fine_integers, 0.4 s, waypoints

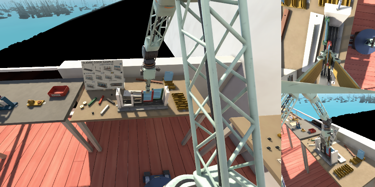R 740 100 164, 0 -1 -100, -100 0 0, 3. Base. Camera 62 205 783, 72 -5 -69, -7 -100 0
73984,10038,16361,22174,-22240,115,254,0,0,0

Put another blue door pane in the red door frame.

73990,10021,16260,22139,-22254,122,1253,3,2,0
